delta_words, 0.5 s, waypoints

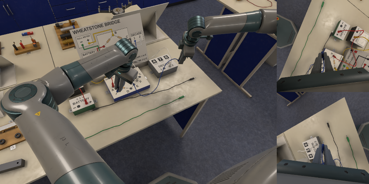R 259 649 697, 1 97 25, -7 25 -97, 11. L -80 649 494, -17 98 9, -86 -20 48, 11. Base. Camera 828, 2 81 59, 100 -3 0

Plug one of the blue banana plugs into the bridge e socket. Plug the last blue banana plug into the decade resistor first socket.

R left 23 up 43 near 4 tipaway 2 cw 17 tipleft 31 close 11 L right 79 up 51 away 51 tipaway 27 ccw 14 tipright 15 close 11 B500500500
